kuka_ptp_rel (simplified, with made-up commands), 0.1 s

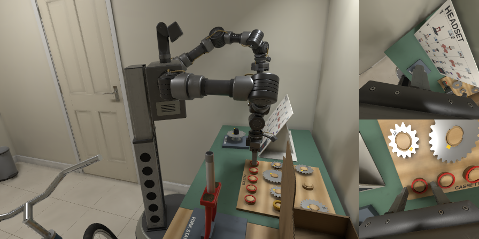R joints 92 32 -123 109 -59 -8 9, 461 -251 806, 0 0 -100, -42 -91 0, 58. L joints 124 2 -131 63 -70 47 -15, 631 140 1124, 0 0 -100, 30 -95 0, 0. Torso joints 735. Base. Camera 78 -1183 1390, 2 94 -33, 100 -5 -8

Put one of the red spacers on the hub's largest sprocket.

R: PTP_REL {A1 -0.36, A2 -0.03, A3 -0.09, A4 -0.21, A5 0.22, A6 -0.23, A7 -0.18}
L: PTP_REL {A1 -0.05, A2 -0.11, A3 -0.11, A4 -0.19, A5 0.01, A6 0.11, A7 -0.09}
